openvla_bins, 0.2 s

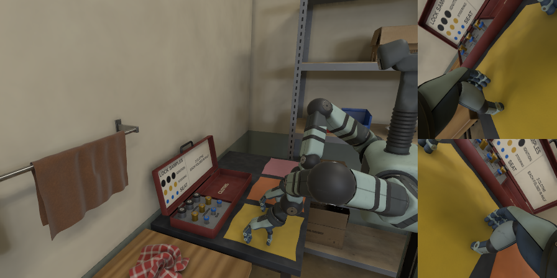R 261 300 1028, 2 95 30, -91 -11 41, 52, tips 13 7 104, 18 72 105, 3 71 105, -10 72 102. L 176 354 862, 2 95 30, 91 11 -41, 52, tips 13 -7 105, 18 -71 106, 3 -72 105, -10 -73 102. Base. Camera 616, -2 -95 -30

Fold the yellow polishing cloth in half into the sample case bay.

128 129 128 128 128 128 166 128 128 128 128 128 128 128 128 128 128 128 128 128 129 128 128 128 128 165 128 128 128 128 128 128 128 128 128 128 128 128 128 128 128
